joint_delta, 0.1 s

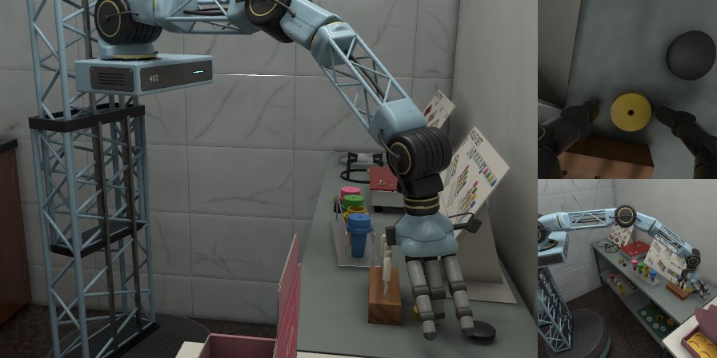R joints 10 83 -23 47 36 50 27, 935 -280 28, 12 4 -99, 46 -89 2, 65, tips 0 -45 176, 30 124 157, 0 43 178, -30 124 157. Torso joints 676. Camera 1111 -1269 527, -43 86 -27, 89 45 0

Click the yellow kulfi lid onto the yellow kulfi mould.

R500500500500500500500496t500503500i500499501m500497500r500500500
